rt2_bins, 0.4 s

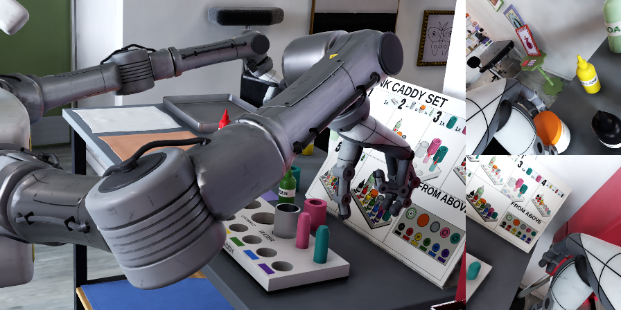R 528 -428 173, 0 0 -100, 100 -9 0, 62, tips 12 12 134, 26 90 135, 7 89 135, -11 43 71. L 877 393 51, 0 0 -100, -94 34 0, 49, tips 13 -17 134, 26 -83 135, 6 -83 135, -11 -45 62. Base. Camera -56 -1136 525, 44 85 -31, 90 -44 6

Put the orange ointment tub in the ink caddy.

0 128 128 128 128 128 128 103 128 128 128 128 128 128 128 128 128 128 128 128 113 130 162 128 128 128 170 128 128 128 128 128 128 128 128 128 128 127 127 128 128 128
